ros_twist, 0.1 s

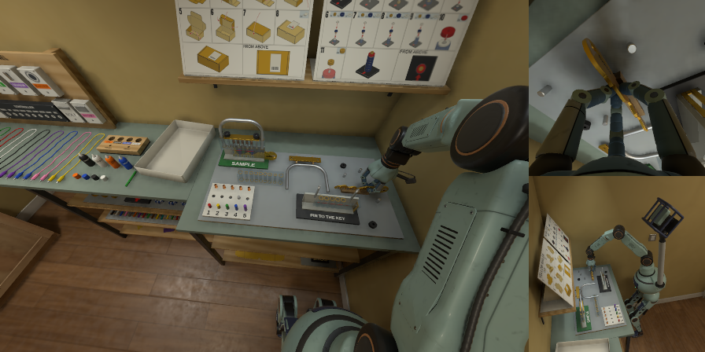R 493 -174 56, 1 0 -100, -50 87 -1, 1, tips 0 -8 146, 10 6 147, -6 2 145. Base. Camera 47 217 665, 60 6 -80, 10 -100 0

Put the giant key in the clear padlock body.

twist: {linear: {x: -0.001, y: 0.000, z: 0.038}, angular: {x: 0.00, y: 0.00, z: 0.00}}
gripper: {position: 0.001}
thumb: {thumb_x: 0.000, thumb_y: 0.000, thumb_z: 0.000}
index: {index_x: 0.000, index_y: 0.000, index_z: 0.000}
middle: {middle_x: 0.000, middle_y: 0.000, middle_z: 0.000}
cmd_vel: {linear: {x: 0.000, y: 0.000}, angular: {z: 0.00}}
